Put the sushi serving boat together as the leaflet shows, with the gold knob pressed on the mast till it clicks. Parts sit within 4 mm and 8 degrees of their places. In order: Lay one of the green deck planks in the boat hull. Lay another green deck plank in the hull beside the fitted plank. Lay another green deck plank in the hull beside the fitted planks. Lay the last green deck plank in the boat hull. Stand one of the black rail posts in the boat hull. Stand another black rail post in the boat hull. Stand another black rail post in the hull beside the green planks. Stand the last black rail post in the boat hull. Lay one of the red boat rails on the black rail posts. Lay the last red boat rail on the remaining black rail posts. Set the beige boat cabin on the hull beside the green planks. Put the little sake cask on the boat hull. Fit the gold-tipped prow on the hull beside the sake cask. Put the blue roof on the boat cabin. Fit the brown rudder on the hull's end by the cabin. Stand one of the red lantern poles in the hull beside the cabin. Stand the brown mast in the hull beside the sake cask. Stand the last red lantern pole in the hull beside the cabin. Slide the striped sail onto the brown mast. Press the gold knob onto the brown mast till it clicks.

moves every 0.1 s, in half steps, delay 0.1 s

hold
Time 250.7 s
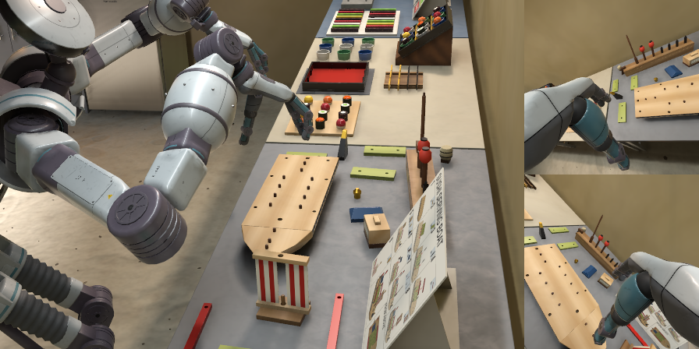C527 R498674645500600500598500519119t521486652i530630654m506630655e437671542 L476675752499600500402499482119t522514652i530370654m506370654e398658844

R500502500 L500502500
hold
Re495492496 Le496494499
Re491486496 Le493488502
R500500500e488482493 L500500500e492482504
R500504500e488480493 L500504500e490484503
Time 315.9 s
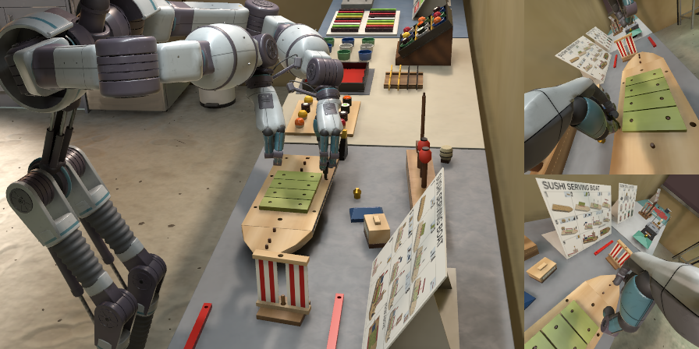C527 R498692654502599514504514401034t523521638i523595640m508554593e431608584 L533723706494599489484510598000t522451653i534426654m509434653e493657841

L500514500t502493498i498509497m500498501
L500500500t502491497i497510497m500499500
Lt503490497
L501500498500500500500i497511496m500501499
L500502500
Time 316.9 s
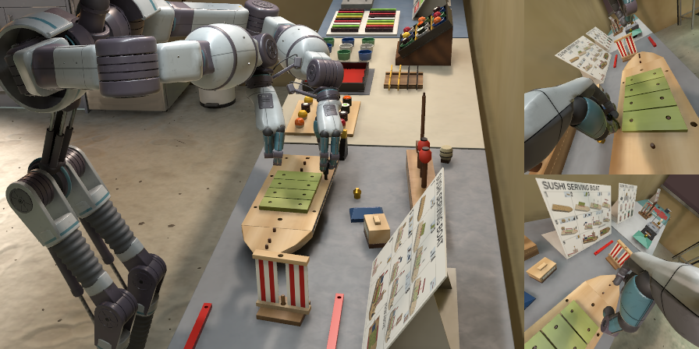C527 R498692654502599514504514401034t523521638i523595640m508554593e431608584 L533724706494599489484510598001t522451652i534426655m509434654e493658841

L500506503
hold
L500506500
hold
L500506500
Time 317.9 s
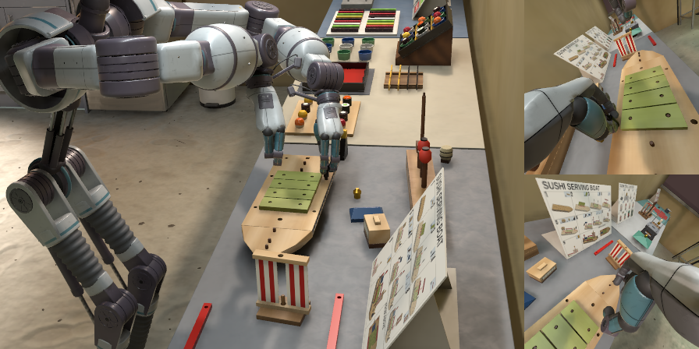C527 R498692654502599514504514401034t523521638i523595640m508554593e431608584 L533726706494599489484510598001t521451653i534426655m508433654e493659841

hold
L500506500
hold
L499506502
hold
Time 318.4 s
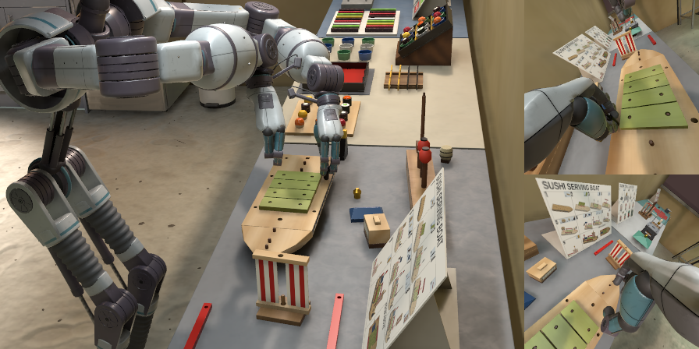C527 R498692654502599514504514401034t523521638i523595640m508554593e431608584 L533727706494599489484510598001t521451653i534426655m508433654e493659841

L500506500
L500506500
L500506500
Lt503493498m501500500
L499506502t503491498i498510497
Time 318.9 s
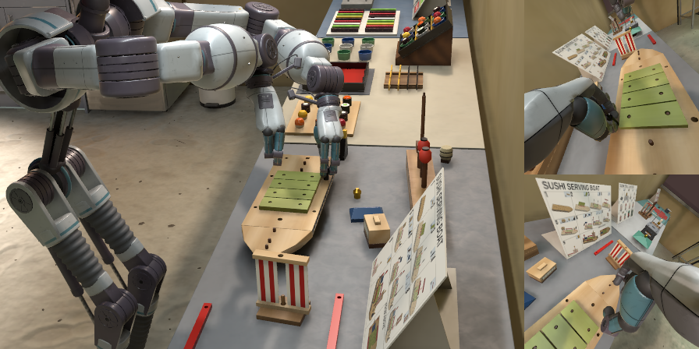C527 R498692654502599514504514401034t523521638i523595640m508554593e431608584 L533728706494599489484510598001t521451653i534426655m508433654e493660841

Lt503490497i498511496m500501500
L502502501500500500500
L500502500
hold
L498500499
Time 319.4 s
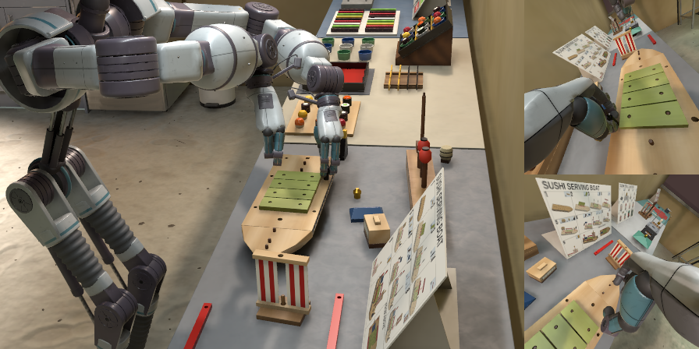C527 R498692654502599514504514401034t523521638i523595640m508554593e431608584 L533728706494599488484510598000t522451653i534426655m509434654e493660841

L497498500
Lt503492497i498510497m500499500
L499496502t503493498i498508497
L500498503
L500500503
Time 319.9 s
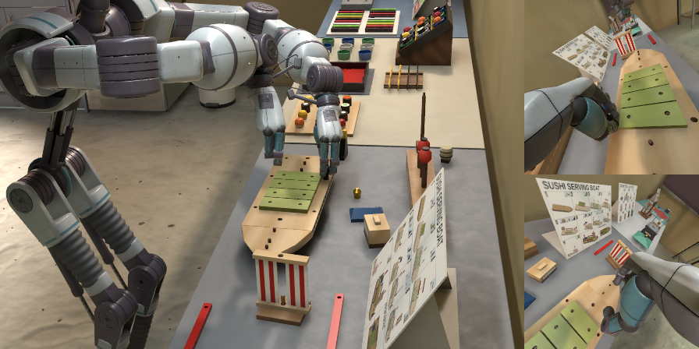C527 R498692654502599514504514401034t523521638i523595640m508554593e431608584 L533728706494599489484510598001t522451653i534426655m508434654e493660841

L499504502t503493498
L500506500
L500508500
hold
Lt503492498i498510497
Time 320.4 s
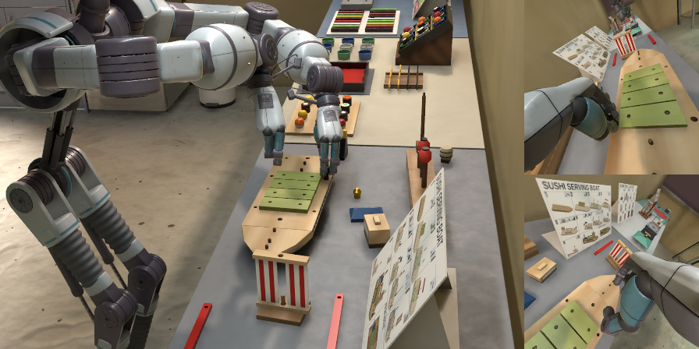C527 R498692654502599514504514401034t523521638i523595640m508554593e431608584 L533728706495599488484511598001t522451653i534426654m508434654e493660841

L500504503t503491497i498511497m501500500
L503502502t503490497m500501500
L503502500i498512496
L503500500
L504498498
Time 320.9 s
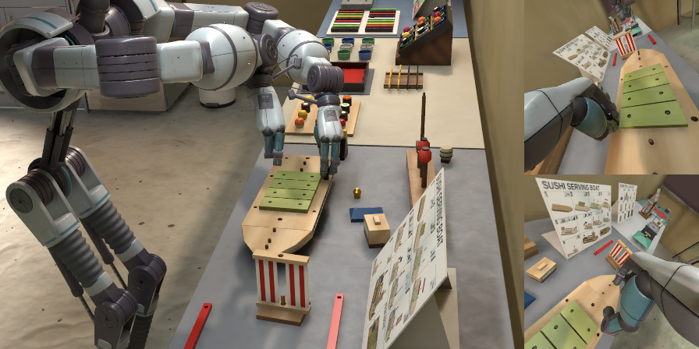C527 R498692654502599514504514401034t523521638i523595640m508554593e431608584 L533728706494599488484511598000t522451653i534426655m508434654e493660841

L501500498
L500498497t503494498i498508497m501499500
L500498497
L500500497
hold
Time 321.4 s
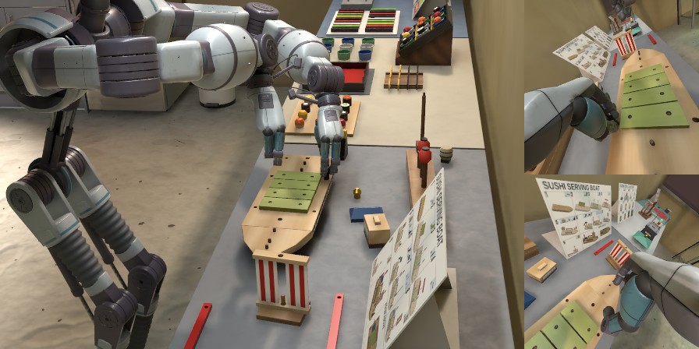C527 R498692654502599514504514401034t523521638i523595640m508554593e431608584 L533728705494599489484510598001t522452653i535426654m509434654e493660841

L498504499
L500506500
L500506500
L500506500t502492498i497509497
L498508499t502491497i497510497m500501500
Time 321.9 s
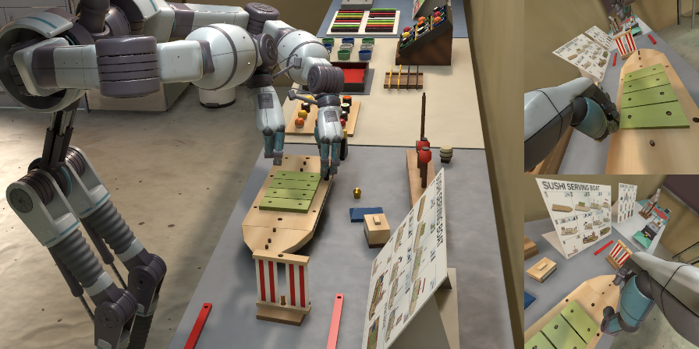C527 R498692654502599514504514401034t523521638i523595640m508554593e431608584 L533728705495599489484510598001t522451653i535426654m509434654e493660840

Lt503490497i497511497
L500506500t503489497
hold
hold
L497504500
L496502502
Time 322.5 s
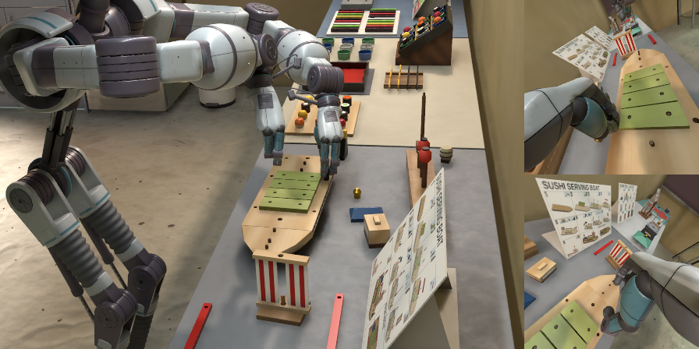C527 R498692654502599514504514401034t523521638i523595640m508554593e431608584 L533728705495599488484511598001t522451653i534426655m509434654e493660840

L497502500
L497500500
L496500502
hold
L498498503
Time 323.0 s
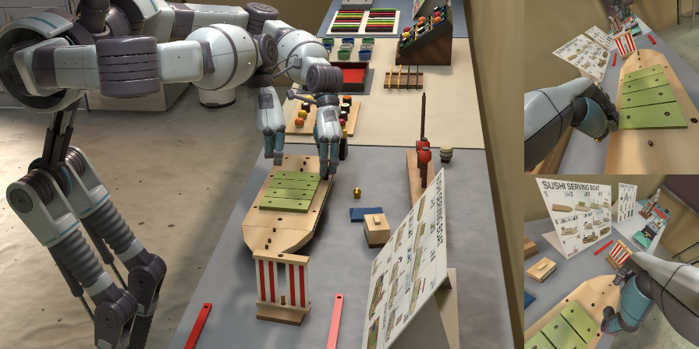C527 R498692654502599514504514401034t523521638i523595640m508554593e431608584 L533728706495599489484510598001t522451653i534426655m509434654e493660841

L499498502
L500502500
L500504500
L500506500
hold
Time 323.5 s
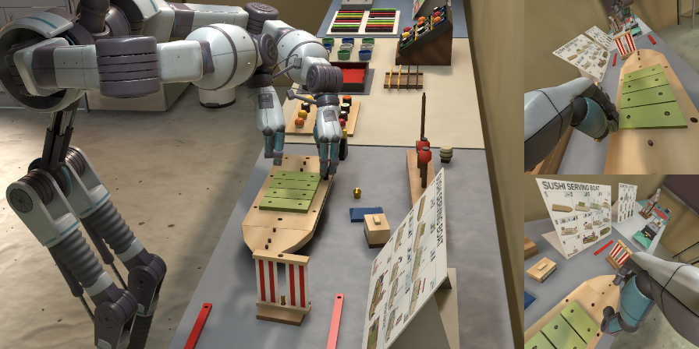C527 R498692654502599514504514401034t523521638i523595640m508554593e431608584 L533728706495599488484511598001t522451653i533426655m509434654e493660841

L499506502
L498506503
L498502506
L500502503
L501504498
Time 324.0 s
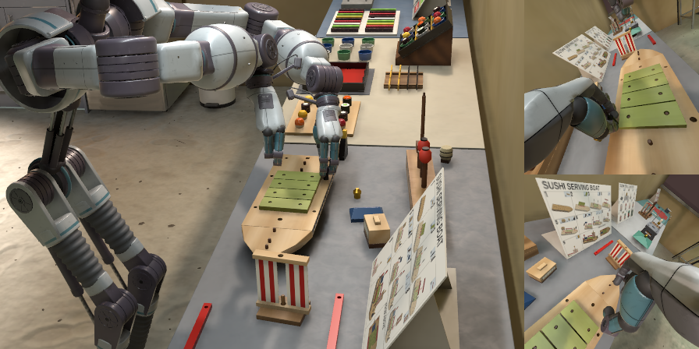C527 R498692654502599514504514401034t523521638i523595640m508554593e431608584 L533728706495599488484511598001t522451653i533426655m509434654e492660841

hold
L500506500
Lt502490496m500499500
L499506502
L499504504
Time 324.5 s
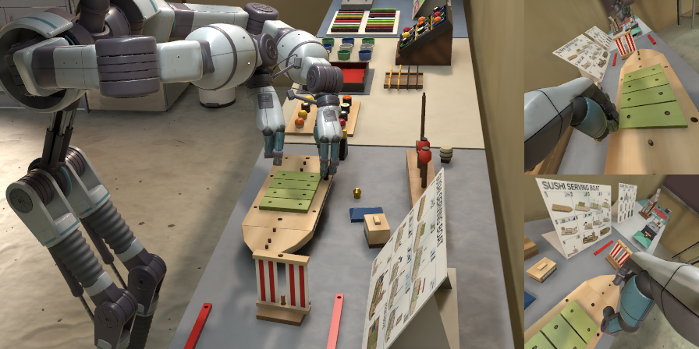C527 R498692654502599514504514401034t523521638i523595640m508554593e431608584 L533728706495599488484511598001t522451653i533426655m509434654e493660841

L502502507
hold
L505500504
L502500501
hold
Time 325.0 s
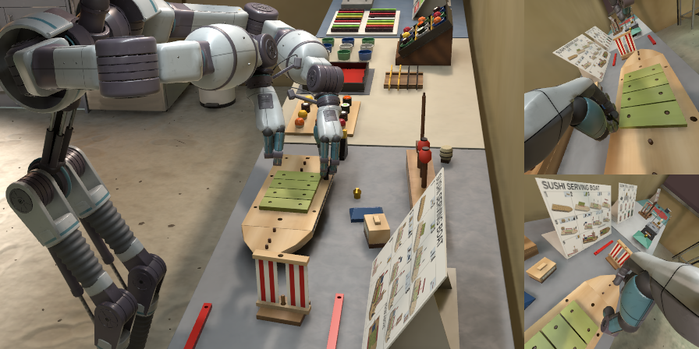C527 R498692654502599514504514401034t523521638i523595640m508554593e431608584 L533728706494599488484511598001t522451652i533426655m509433654e492660841

L502504501
L502504501
L500506500
L500506503
L505502504
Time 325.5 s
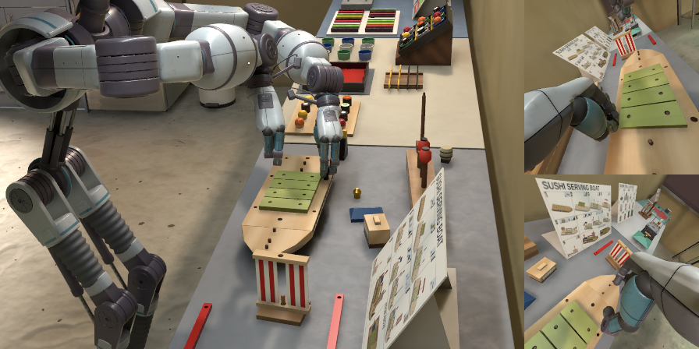C527 R498692654502599514504514401034t523521638i523595640m508554593e431608584 L533728706494599488484511598001t522451652i533426655m509434654e492661841

L504502501
hold
hold
L502504501
L502506501t501491497i498511496
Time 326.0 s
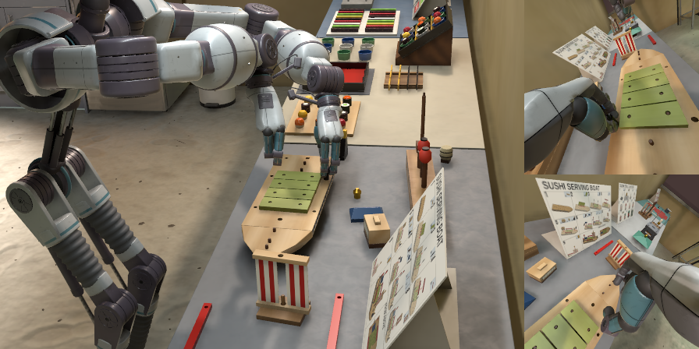C527 R498692654502599514504514401034t523521638i523595640m508554593e431608584 L533728706494599488484511598001t522451652i533426655m509433654e493661841

hold
L504504501
L504502501
hold
L500504500
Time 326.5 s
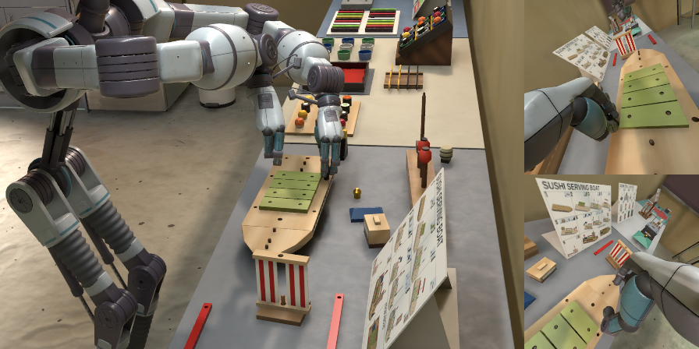C527 R498692654502599514504514401034t523521638i523595640m508554593e431608584 L533728706494599488484511598001t522451652i534426655m509433654e493661841

hold
L502506501
hold
L503502500
hold
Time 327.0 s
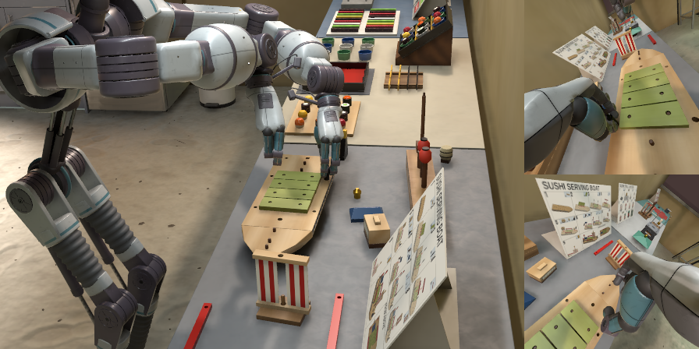C527 R498692654502599514504514401034t523521638i523595640m508554593e431608584 L533728706494599488484511598001t522451652i534426655m509433654e493661841

L501504498
hold
hold
L500506500
L503504500
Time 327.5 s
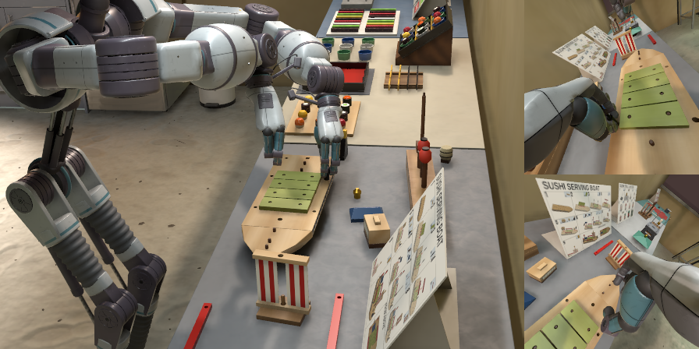C527 R498692654502599514504514401034t523521638i523595640m508554593e431608584 L533728705494599489484510598001t521451652i534426655m509434654e493661841

L502502497
L500502497
hold
L500504500
hold
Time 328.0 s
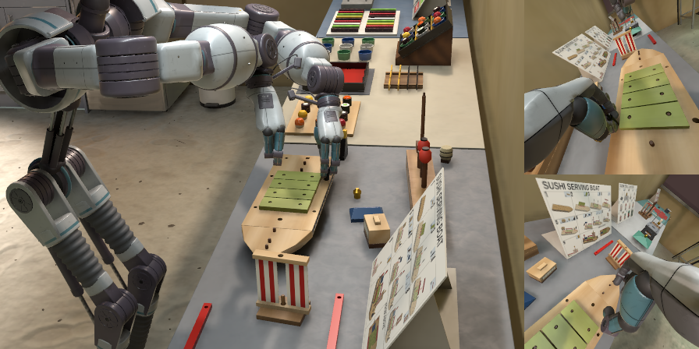C527 R498692654502599514504514401034t523521638i523595640m508554593e431608584 L533728705494599489484510598001t521451652i534426655m509434654e493661840

hold
L501504498
L500502497
hold
L497500498
hold
L501500498
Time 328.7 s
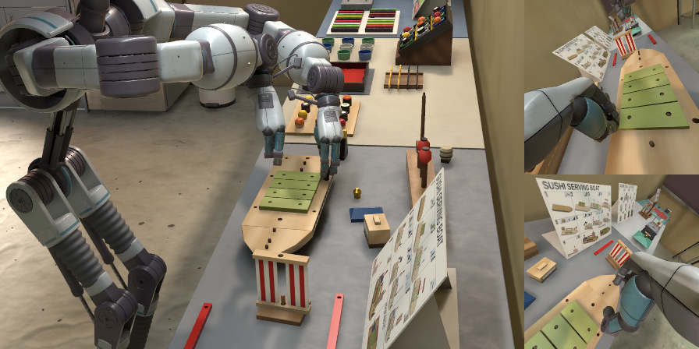C527 R498692654502599514504514401034t523521638i523595640m508554593e431608584 L533728705494599489484510598001t521451652i534426655m509434654e493661840

L503502500
L500504500
hold
L500506500
L498506499
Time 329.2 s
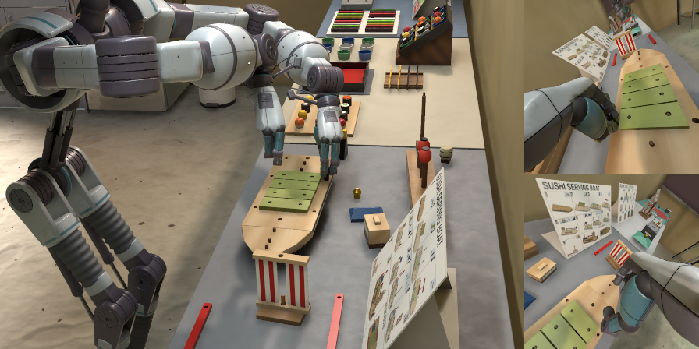C527 R498692654502599514504514401034t523521638i523595640m508554593e431608584 L533728705495599489484510598001t521451652i534426655m509434654e493661840

L494502498
L500502500
hold
L502504501
hold
